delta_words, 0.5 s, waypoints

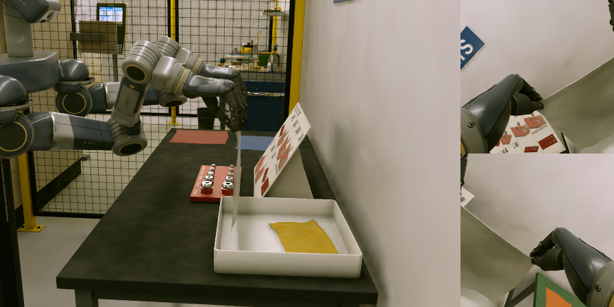R 16 221 1023, 47 88 1, 88 -47 2, 0, tips 13 40 125, 22 49 125, 4 52 126, -13 47 122, -27 49 109. L 27 221 1237, 46 88 -5, -88 47 10, 0, tips 15 -41 126, 20 -53 126, 3 -47 126, -13 -47 122, -28 -49 109. Base. Camera 554, 1 27 96, 100 -2 0

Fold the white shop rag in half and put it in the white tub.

R left 2 up 1 away 1 tipaway 0t504517494i498491496m501494497r500500500l500500500 L left 1 up 1 tipaway 0t502480494i499514495m501505497r500500500l500500500
